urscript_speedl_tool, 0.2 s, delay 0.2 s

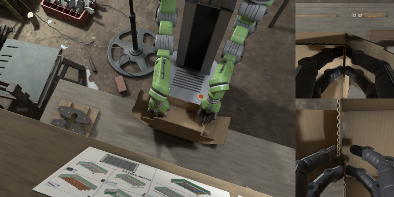R 33 1350 483, 0 100 -1, 94 0 -33, 17, tips 18 -16 146, 18 17 147, -18 7 143, -18 -7 143. L 269 1345 453, -8 96 -25, 94 0 -33, 0, tips 19 6 146, 18 -8 146, -18 -7 147, -18 6 147. Base. Camera 1400, -1 92 38, 100 2 0

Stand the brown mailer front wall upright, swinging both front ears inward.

speedl(in_tool([0.000, 0.000, 0.000, 0.00, 0.00, 0.00]), a=5) # right
rq_move(222) # right
set_thumb([0.000, 0.000, 0.000]) # right
set_index([0.000, 0.000, 0.000]) # right
set_middle([0.000, 0.000, 0.000]) # right
set_ring([0.000, 0.000, 0.000]) # right
speedl(in_tool([-0.018, 0.001, 0.014, 0.02, 0.42, 0.00]), a=5) # left
rq_move(255) # left
set_thumb([0.000, 0.000, 0.000]) # left
set_index([0.000, 0.000, 0.000]) # left
set_middle([0.000, 0.000, 0.000]) # left
set_ring([0.000, 0.000, 0.000]) # left
set_base([0.000, 0.000, 0.00])
